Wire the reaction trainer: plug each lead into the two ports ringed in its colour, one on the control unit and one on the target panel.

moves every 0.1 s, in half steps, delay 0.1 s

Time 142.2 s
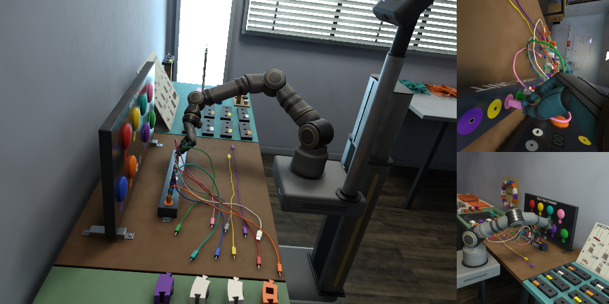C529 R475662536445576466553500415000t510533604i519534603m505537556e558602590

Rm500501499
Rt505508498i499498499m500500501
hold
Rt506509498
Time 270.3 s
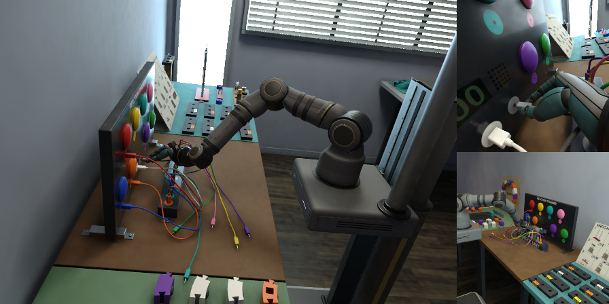C529 R451662520413549491489500599001t513529605i513547606m506538553e550590522

R490500490500498500500
R490500490
R488502490
hold
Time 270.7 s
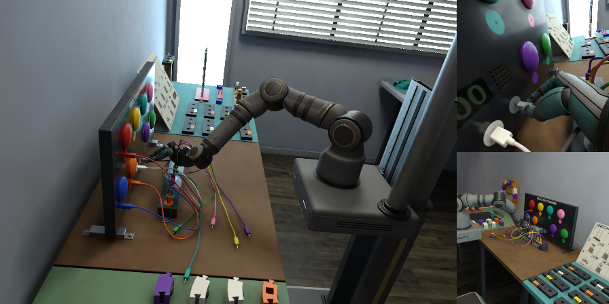C529 R451662520413549491489500599001t513529605i513547606m506538553e550591522

hold
hold
hold
hold
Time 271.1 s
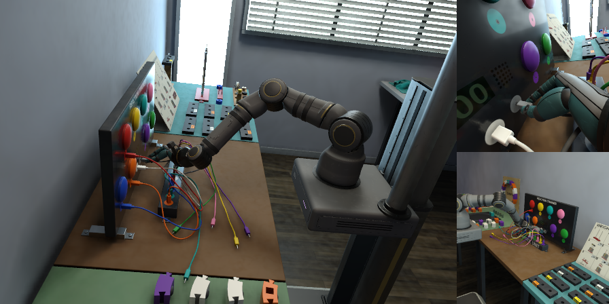C529 R451662519413549491489500599001t514529605i513547606m506538553e549591522

R489498494t504533483i508466479
R485498495t504534482i508465478
hold
Rt504535481i508465478
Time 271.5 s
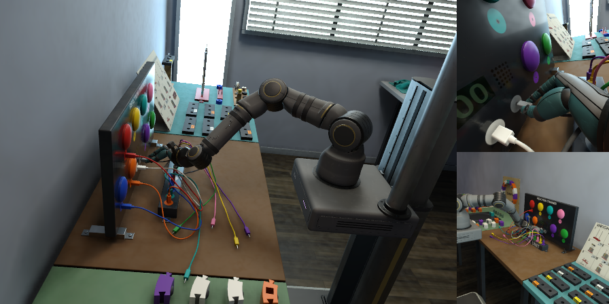C529 R450662519413549491489500599001t514529605i513547606m506538553e549591522

R487500493
hold
hold
R481500492
R477500494
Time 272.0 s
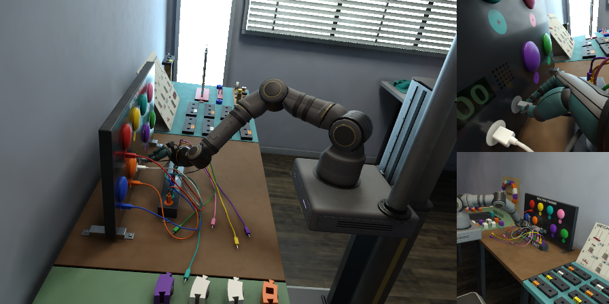C529 R450662519413549491489500599001t514529605i513547606m506538553e549591521

R477502494
hold
hold
R489502492
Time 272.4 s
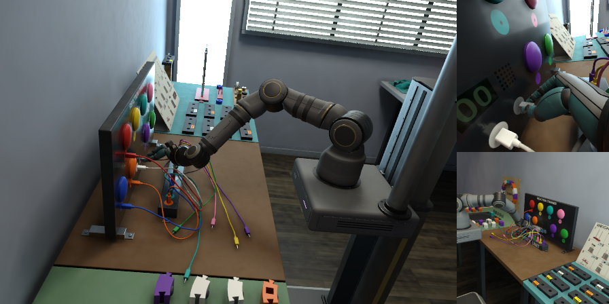C529 R448662519413549491489500599000t514529605i513547606m506538553e549592521

hold
hold
hold
R495502493t503532483i507467480m500500499
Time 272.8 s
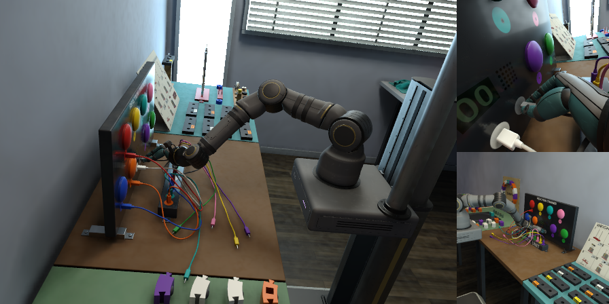C529 R448661519413549491489500599000t514530605i513547606m506538553e549592521

R497502493t502523491i505476489
R499502494t500508497i501491497m499500500
Rt500499500i500500499m500500501
Rt500499500i500501500
Rt500498500i500501500
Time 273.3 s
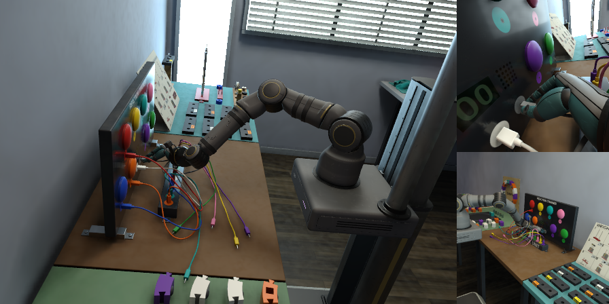C529 R448662519413549490489500599003t514528605i513550606m505538553e549591521

Rt500498500i500501500
Rt500495500i500504499m500499501
Rt500495500i500506498m500499504
Ri500506498m500500504
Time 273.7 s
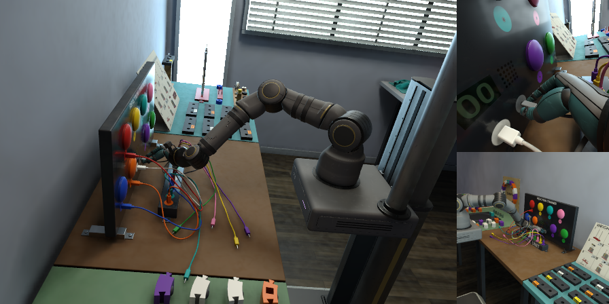C529 R448662519413549490488500599008t514525605i513553606m506537554e549591521

Rt499499500i499503499m500499505
Ri500499500m499501503
R502498502501504494500m500500502e502500502
R506498503501506486500m500500502
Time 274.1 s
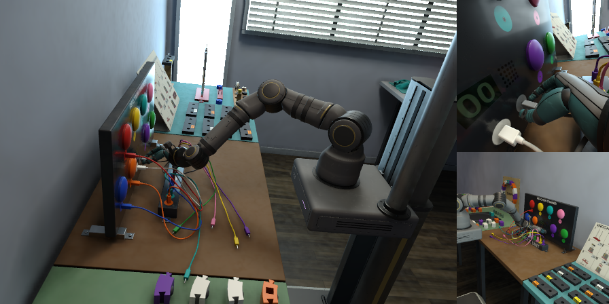C529 R448662518413549490488500599011t513523605i513557605m505537559e549591521

R509496504502510476500m500500502
R514496503502512468500
R512496502502512468500m500500502
R512496502501510474500
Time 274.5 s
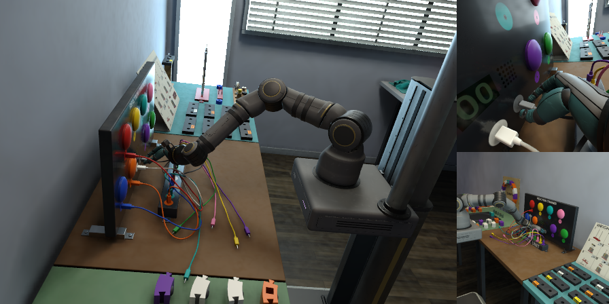C529 R450662519420559495493500600010t513523605i513555605m505537561e548589520

hold
R504498501500504492500
hold
Rt500504499i500498500
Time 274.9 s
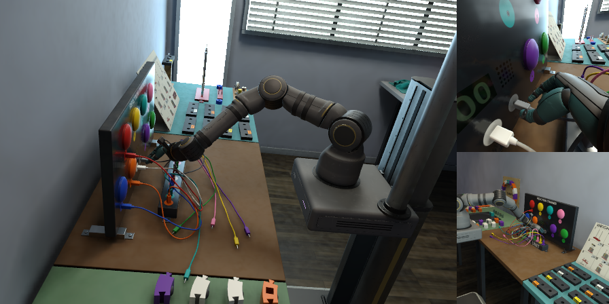C529 R451662520425566498497500600010t513523605i513555605m506537562e548588519

Rt500506499i500496500
Rt500506500
Ri500496500
Rt500504500i500496500
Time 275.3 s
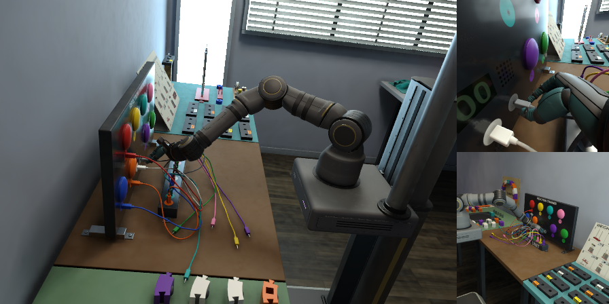C529 R451662519426567498497500600004t513528604i513552605m506537562e548588519

Rt500499500i500496500
Rt500504499i500497499
Rt501508497i501493497m500500498
Rt502514495i502490496m500500497
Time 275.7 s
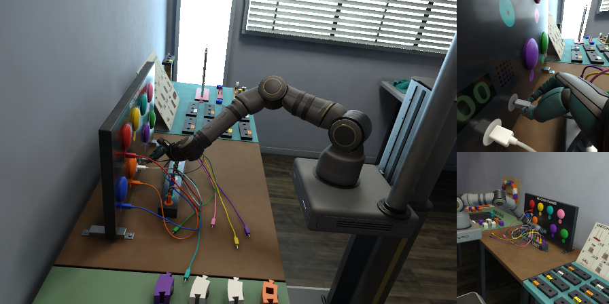C529 R451662519426567498497500600003t513528605i513550605m506537562e548588519

hold
Rt501512496i502490496m500500497
Rm500500497
hold
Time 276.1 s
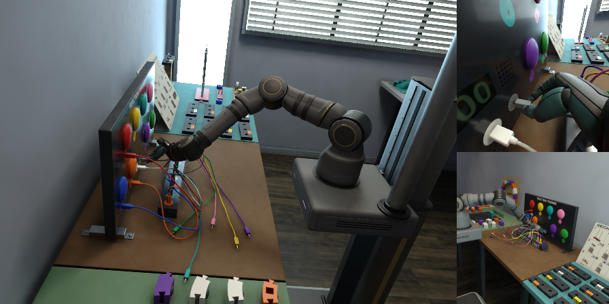C529 R451662519426567498497500600001t513530604i514550605m506537558e548588519

hold
R498498498500498500500t502519492i503482492m500500497
R499498496500496500500t504529485i506472485
R495498495500492500500t504531483i506470483
R489500494500492500500t504530484m500500498
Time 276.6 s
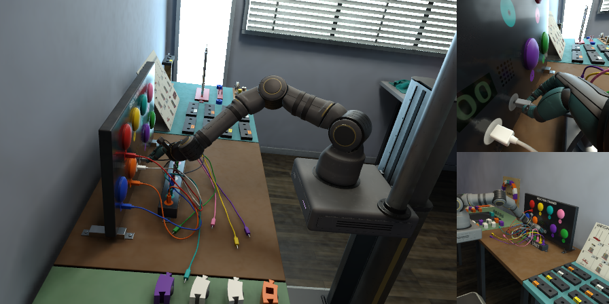C529 R451662519426567497496500600000t513532604i513550605m506537555e548588519

R485500495500492500500m500501498
R481500492
R479500490
R478502490
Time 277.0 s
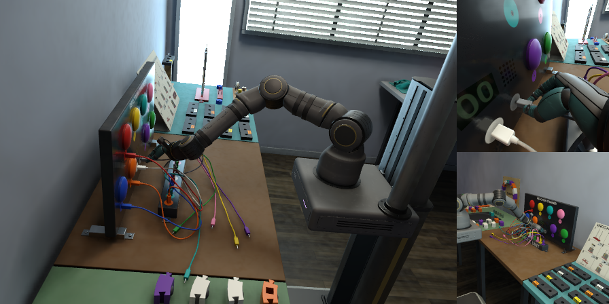C529 R450661519426567495493500600000t511532603i513550605m506538553e548588519

hold
R479502494
hold
hold
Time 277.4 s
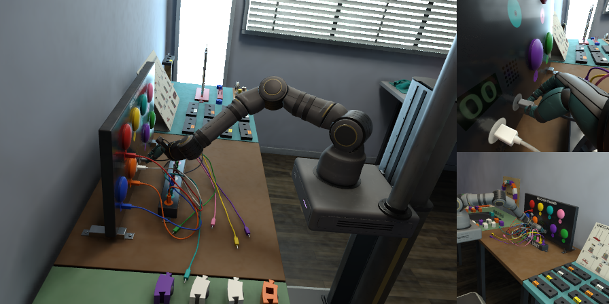C529 R449661519426567495493500600000t508532603i513550605m506538553e548588518

hold
hold
hold
R484504489
R482504488
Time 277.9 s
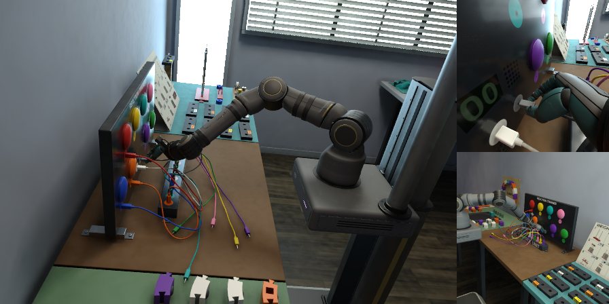C529 R449661519426567495493500600000t507533603i513550605m506538553e547589518

hold
hold
hold
hold
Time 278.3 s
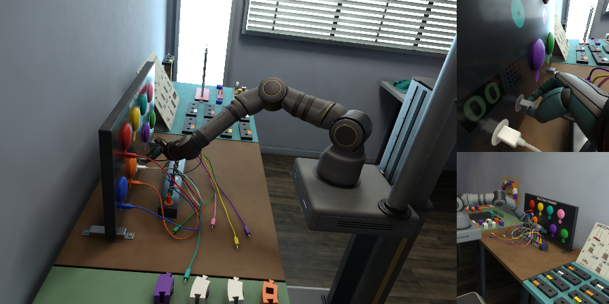C529 R448661519426567495494500600000t508533603i513550605m506538553e547589517

hold
R496502491t504516494i503483494
R500502490t499500500i500499500
R508500491t500499500i500501500
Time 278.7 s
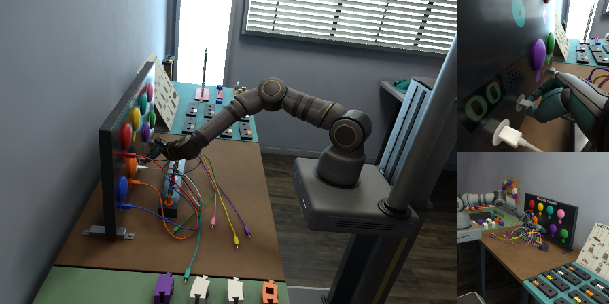C529 R448661518426567495493500600000t507532603i513552606m506538553e547589517

R516494493t500498500i500500499
R533478498500496500500t500497500i500499499
R549458501500494500500t500497500i500499499
R560432505500480500500e557420545
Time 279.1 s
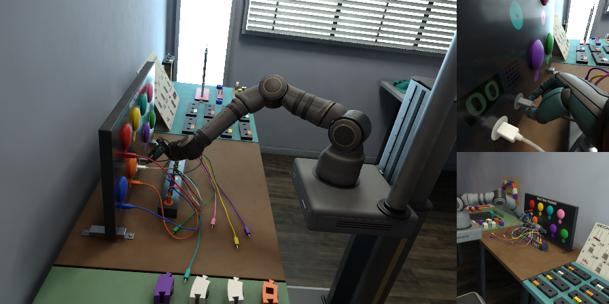C529 R452659518426567494491500600004t507530603i512555605m506538553e549584520

R566418506500468500500t501498500e577406553
R573418502500456500500t503496501i500499500m500501503
R580426489500450500500t504496501m500499505
R587444470498448500500t504497501m500497505
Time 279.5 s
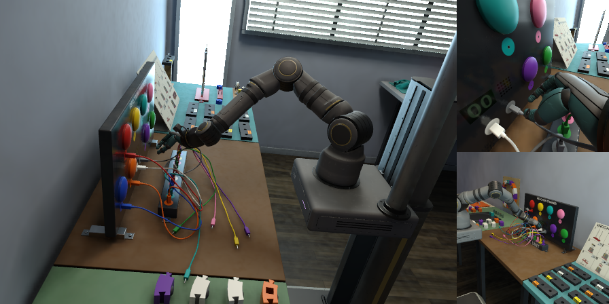C529 R462647517428566480473500596007t509527604i513554605m506538555e562570527

R594460457498448500500t503498501m499499505
R596472445498448500500m499501503
R596480443498448500500m500501503e588464529
R592484442498448500500i500500501m500500502e585478532
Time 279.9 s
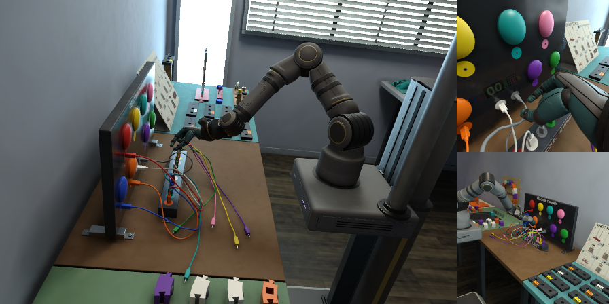C529 R477641509436566461448500585008t512525604i513554605m505537560e575560531

R588488443498446500500m500500502e585492536
R581494446500446500500e580506540
R577500449500446502500m500500501e577520543
R574508453498448502500i500500499e573536546
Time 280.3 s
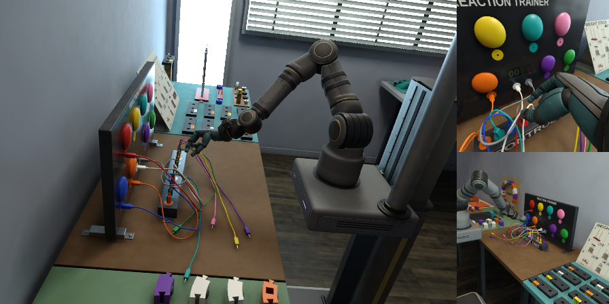C529 R491640500450566444426501567008t512525605i513554606m505537562e588560537

R572516455498448502500e568550549
R571526456498448500500
R571534456498448500500
R573544459498448500500
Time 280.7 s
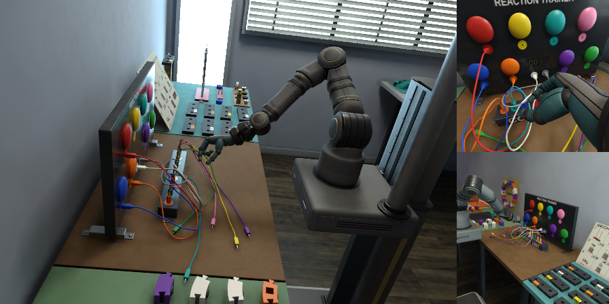C529 R503643493467565432411501545008t512525605i513554605m505537562e598568544

R577550458498448502500
R582554456500446502500
R582556454500446502500
R582562452500448500500
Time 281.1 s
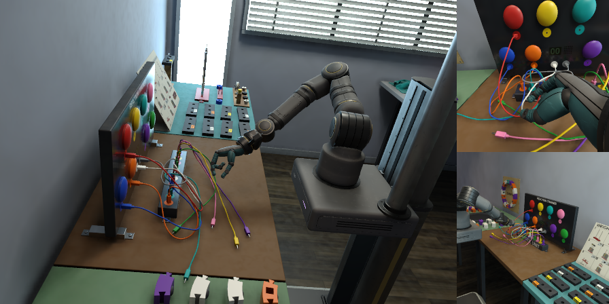C529 R516651486486565425402500518008t512525605i513554605m505537562e606582550

R579568448498448500500
R580576444498450500500
R576580441498452500500
R565574449500460500500
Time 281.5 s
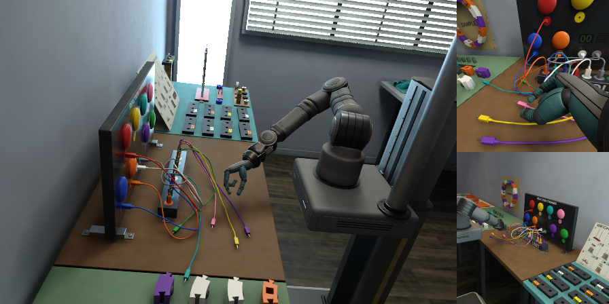C529 R529662478507564424400500491008t512525605i513554605m505537562e609595552

R547564458500468500500
R527542475
hold
R505508495500496498500
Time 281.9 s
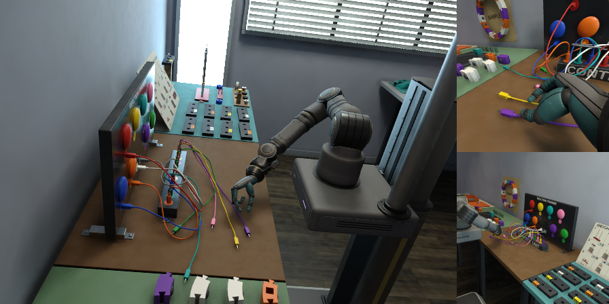C529 R535671472517564425403499478008t512525605i513554605m505537562e608602553

hold
hold
hold
R501514484500502500500
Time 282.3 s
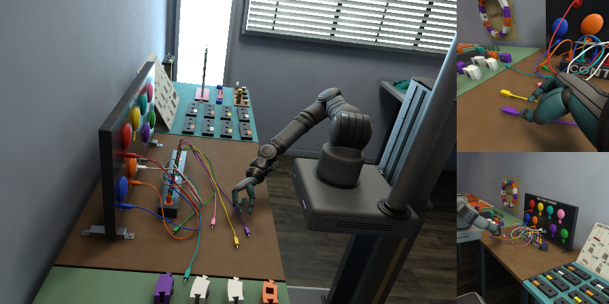C529 R536671472518564425403500477008t512525605i513554605m505537562e607602553

R506530467500504500500
R509540455
R509540455500504500500
R507534461
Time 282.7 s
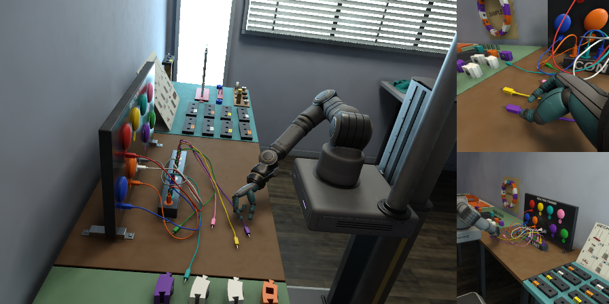C529 R537676467516564425402500479008t512525605i513554605m505537562e603605552

R506528467
R504518476
hold
R501504496
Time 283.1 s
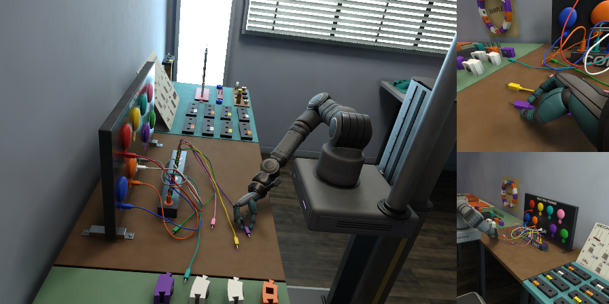C529 R538679462516564425402500479008t513525605i513554605m505537562e600608552

Rt500503500i500499500
Rt499505500i500497500
Rt499505500
Rt499505500i500496501
Rt499505500
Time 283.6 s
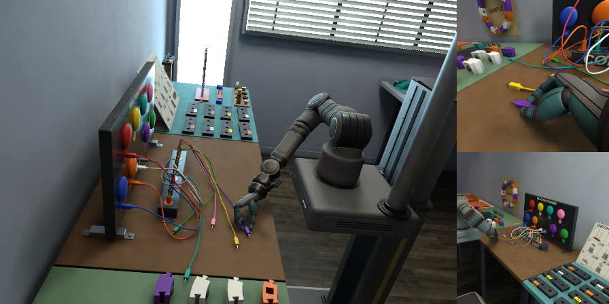C529 R538679462516564425402500479004t514528605i513552605m505537562e600608552

Rt499502499i500499499
Rt500506498i501495498m500500499
Rt500511496i501491496m500500497
Rt500513495i502489496
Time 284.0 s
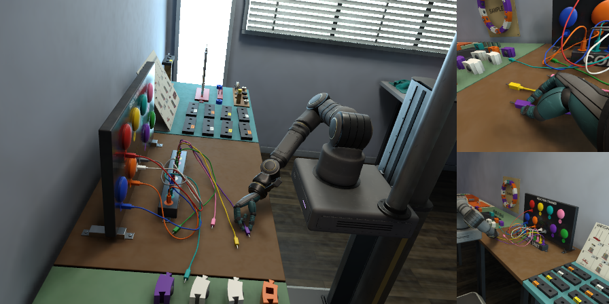C529 R538679462516564425402500479002t514529605i513551605m505537562e600608552

Rt500512496m500500497
Rt500510497i502490497m500500497
Rt500506498i501494498
Rt499505499i500495499m500500497
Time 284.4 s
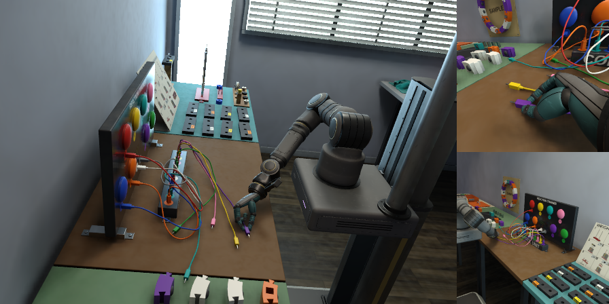C529 R538679462516564425402500480000t514531604i514550605m505537558e600608552

hold
hold
R486480508t500507498i501493498m500500499
R474458518t500508497i501492497m500500498
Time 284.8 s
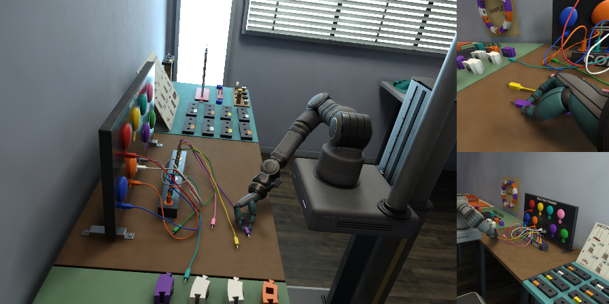C529 R538679462516564425402500479001t514530605i513551605m505537556e600607552

R455432534500508500500t500507498i501493498
R442418550500516500500t500505498i501495498
R432408567500528500500m500500501
R430404578500534500500t500506498i501494498
